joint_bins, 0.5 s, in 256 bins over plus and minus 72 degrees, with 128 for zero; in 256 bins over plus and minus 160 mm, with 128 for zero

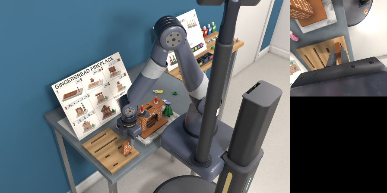R joints -58 33 114 0 32 -32, 237 283 85, 1 0 -100, -100 -1 -1, 15. Torso joints 593. Base. Camera -425 840 1060, 55 -54 -63, -70 -71 0

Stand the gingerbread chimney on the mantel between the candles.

143 95 137 128 151 112 23 128 128 128 128
